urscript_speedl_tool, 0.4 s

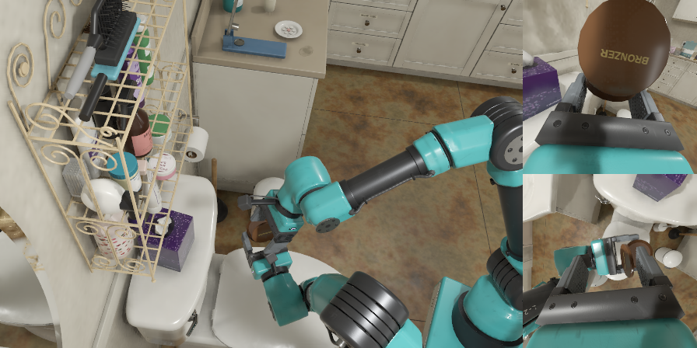R 84 962 540, -38 92 -14, -35 -1 94, 76. L 77 1073 596, -35 -11 93, 93 0 35, 67. Camera 1560, 6 81 59, 100 -8 0

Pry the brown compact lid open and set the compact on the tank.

speedl(in_tool([-0.013, 0.033, 0.027, 0.00, 0.00, 0.00]), a=5) # right
rq_move(48) # right
speedl(in_tool([0.000, 0.000, 0.000, 0.00, 0.00, 0.00]), a=5) # left
rq_move(97) # left
